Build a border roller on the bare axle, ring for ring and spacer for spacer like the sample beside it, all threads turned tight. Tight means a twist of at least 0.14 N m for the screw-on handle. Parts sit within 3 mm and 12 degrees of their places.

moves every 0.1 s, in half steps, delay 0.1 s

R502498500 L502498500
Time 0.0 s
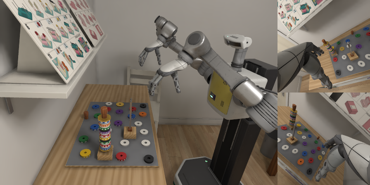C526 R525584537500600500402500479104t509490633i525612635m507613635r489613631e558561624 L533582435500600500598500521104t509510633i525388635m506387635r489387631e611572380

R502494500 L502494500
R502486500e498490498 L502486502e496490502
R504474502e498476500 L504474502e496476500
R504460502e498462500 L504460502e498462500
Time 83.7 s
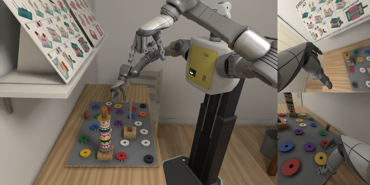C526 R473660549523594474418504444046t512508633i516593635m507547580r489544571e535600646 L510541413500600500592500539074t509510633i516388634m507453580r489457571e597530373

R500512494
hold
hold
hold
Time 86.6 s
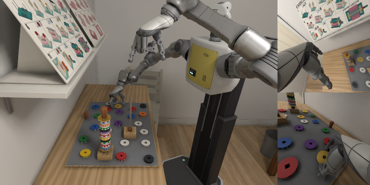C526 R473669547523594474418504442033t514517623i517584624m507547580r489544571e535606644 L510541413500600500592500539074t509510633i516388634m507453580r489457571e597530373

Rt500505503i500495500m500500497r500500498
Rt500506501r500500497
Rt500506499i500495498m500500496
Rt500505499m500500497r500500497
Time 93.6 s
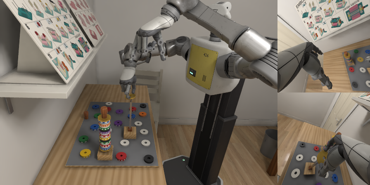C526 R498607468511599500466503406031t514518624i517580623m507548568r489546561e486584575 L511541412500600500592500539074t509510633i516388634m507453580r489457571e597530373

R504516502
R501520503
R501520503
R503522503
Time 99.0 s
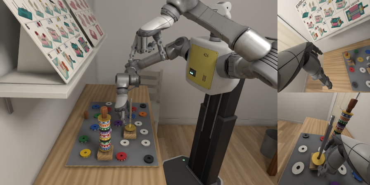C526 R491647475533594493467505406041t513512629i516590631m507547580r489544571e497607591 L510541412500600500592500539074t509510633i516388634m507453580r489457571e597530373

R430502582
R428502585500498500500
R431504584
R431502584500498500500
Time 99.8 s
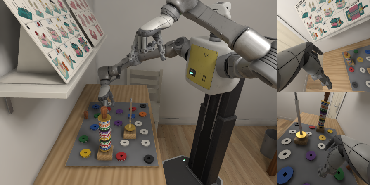C526 R461649509533594493470504405041t513512629i516590631m507547580r489544571e499596610 L510541413500600500592500539074t509510633i516388634m507453580r489457571e597530373

R434512583502496501500
R434516583500496500500
R434520581500496500500
R438528578
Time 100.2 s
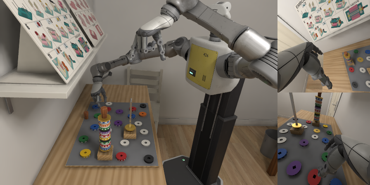C526 R447652526534594494472504404041t513512629i516590631m507547580r489544571e500594611 L510541413500600500592500539074t509510633i516388634m507453580r489457571e597530373

R444534568502498501500
R456536555502496501500
R472532538
R484524524
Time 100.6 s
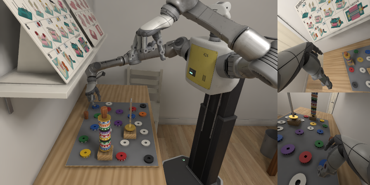C526 R436659539534594494475504403041t513512629i516590631m507547580r489544571e498596607 L510541413500600500592500539074t509510633i516388634m507453580r489457571e597530373

R494516510
hold
hold
hold
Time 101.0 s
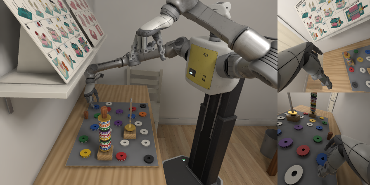C526 R434663542534594495475504403041t513512629i516590631m507547580r489544571e498597606 L510541413500600500592500539074t509510633i516388634m507453580r489457571e597530373

R502498501
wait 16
R503500499t500501500
R503514499t501504496i500496496
R503528499t501505495i500495495
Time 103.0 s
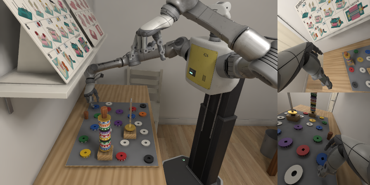C526 R434663542534594495475504403040t513512629i516590631m507547580r489544571e498598605 L510541413500600500592500539074t509510633i516388634m507453580r489457571e597530373

R503530499t501504495i500495495
R503522499t501503496i501496496
R502512501500500500500t501502498i501496498
R504506500t501502499i501495499
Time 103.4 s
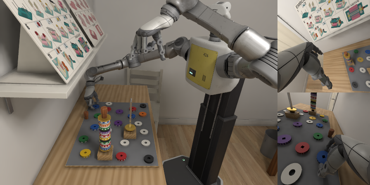C526 R433669541534594495475504403031t514517623i516583624m507547580r489544571e498600602 L510541413500600500592500539074t509510633i516388634m507453580r489457571e597530373

Rt500500504i500498500e493496491
Rt500505503i500495499m500500498r500500498
Rt500510501i501492498m500500496r500500497
R504502502t500511499
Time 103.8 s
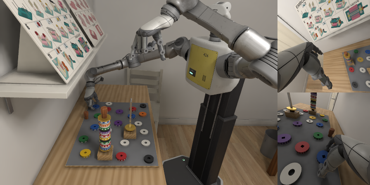C526 R434669541534594495475504403031t514517625i516581624m507547579r489544570e497599602 L510541413500600500592500539074t509510633i516388634m507453580r489457571e597530373

R504500502t501512497i502490497m500500497r500500497
R504494500t501512497m500500497r500500497
R507482494t501511497m500500497r500500497
R512466487500502500500t501511498i501490498m500500497r500501497
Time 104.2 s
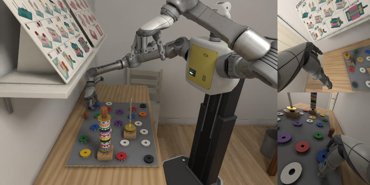C526 R434669541534594495475504403029t514519624i517581623m507547574r489544566e498599603 L510541413500600500592500539074t509510633i516388634m507453580r489457571e597530373

R523450475500506500500t501511498m500500497r500501497
R538440459500508500500t501510498m500500497r500501497
R551432443500510500500
R558430431498512499500t501510498m500501497r500501498
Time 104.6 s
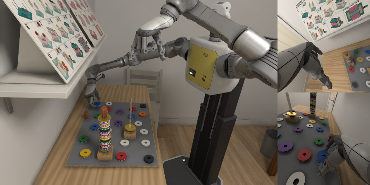C526 R439659535534594494471505405029t514519623i517581624m507547571r489545562e499595611 L510541413500600500592500539074t509510633i516388634m507453580r489457571e597530373

R562432428498512499500
R563432426498512499500e498480510
R563434426498512499500e494478504
R565434425498510499500
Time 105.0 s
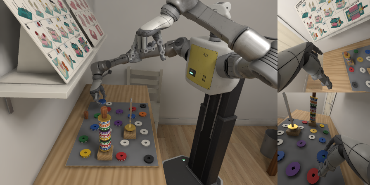C526 R451645519533594491462505407029t514519623i517581624m507548568r489546561e500590615 L510541413500600500592500539074t509510633i516388634m507453580r489457571e597530373

R564434427498510499500
R564436427498510499500
R563436424500510500500
R563436424500510500500
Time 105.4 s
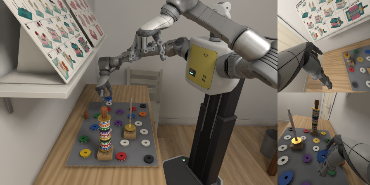C526 R464632504532594489456504410029t514519623i517581624m507548568r489546561e497588611 L510541413500600500592500539074t509510633i516388634m507453580r489457571e597530373

R563436424498508499500
R565438425499508497500
R563436426500508500500
R560438427500508500500
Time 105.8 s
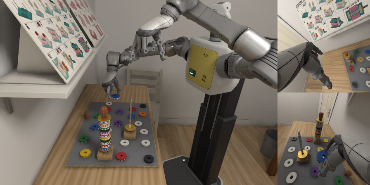C526 R477619488532594487450504413029t514519623i517581624m507548568r489546561e492586601 L510541413500600500592500539074t509510633i516388634m507453580r489457571e597530373

R554446438498506499500
R544458451
R529470466
R519482480
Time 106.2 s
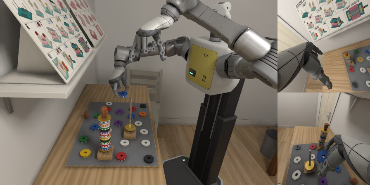C526 R487609475531594485447504415029t514519623i517581624m507548568r489546561e488585590 L510541412500600500592500539074t509510633i516388634m507453580r489457571e597530373

R509490493
R504496500
hold
hold
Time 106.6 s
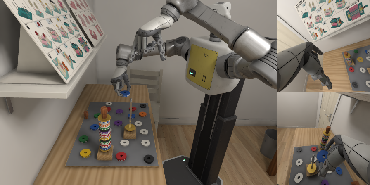C526 R488607473531594485447504415029t514519623i517581624m507548568r489546561e488584589 L510541412500600500592500539074t509510633i516388634m507453580r489457571e597530373

hold
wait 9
R516500493499502502500
R529500486499504502500
R538502481501504503500
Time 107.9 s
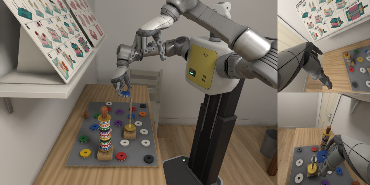C526 R491607472531594484446504416029t514519623i517581624m507548568r489546561e488585587 L510541413500600500592500539074t509510633i516388634m507453580r489457571e597530373

R538500481501504503500
R530502484
R518502492499502502500
R507508499
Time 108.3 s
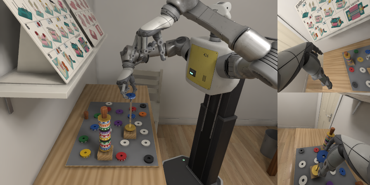C526 R497608468529594484444503417029t514519623i517581624m507548568r489546561e488587583 L510541412500600500592500539074t509510633i516388634m507453580r489457571e597530373

R504516502
R503520503
R503522503
R501522503
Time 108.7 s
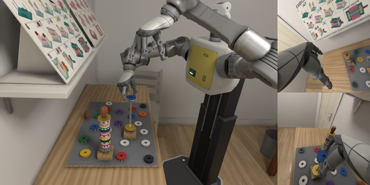C526 R497612468529594484444503417029t514519623i517581624m507548568r489546561e489590583 L510541413500600500592500539074t509510633i516388634m507453580r489457571e597530373

R501520503
R501522503
R501528503
R502544501
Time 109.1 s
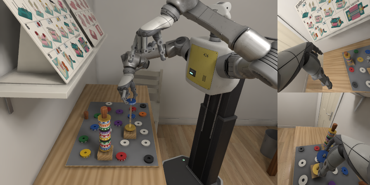C526 R497617468529594484444503417029t514519623i517581624m507548568r489546561e490593584 L510541412500600500592500539074t509510633i516388634m507453580r489457571e597530373

R502560501
R501580503
R501594503
R501602503e530556510
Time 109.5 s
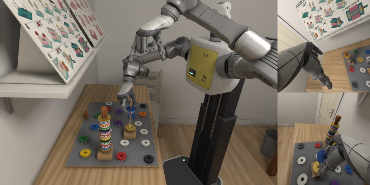C526 R497633468529594484444503417029t514519623i517581624m507548568r489546561e494603585 L510541412500600500592500539074t509510633i516388634m507453580r489457571e597530373

R501596503e529550508
R503582503e526542504
R503566503
R501546503
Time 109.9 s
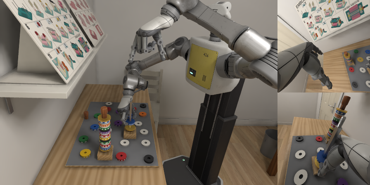C526 R497651469529594484444503417029t514519623i517581624m507548568r489546561e500612587 L510541412500600500592500539074t509510633i516388634m507453580r489457571e597530373

R502530501
R502512501
hold
R501498503
